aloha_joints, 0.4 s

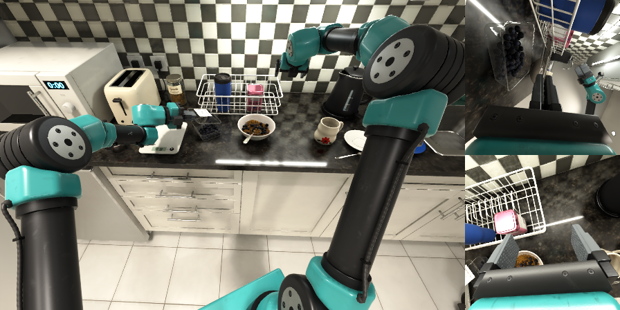R joints 23 23 73 148 -35 18, 694 -568 259, 59 -34 -73, -50 -86 0, 94. L joints -14 58 81 -104 -48 142, 760 -153 116, 12 -94 -32, 4 -32 95, 3. Camera 44 -32 593, 64 -28 -71, -40 -92 0
[-0.249, 1.010, 1.408, -1.822, -0.840, 2.483, 0.03, 0.402, 0.396, 1.281, 2.591, -0.606, 0.317, 1.00]

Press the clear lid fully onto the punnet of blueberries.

[-0.258, 1.068, 1.384, -1.783, -0.826, 2.437, 0.05, 0.402, 0.396, 1.281, 2.591, -0.606, 0.317, 1.00]
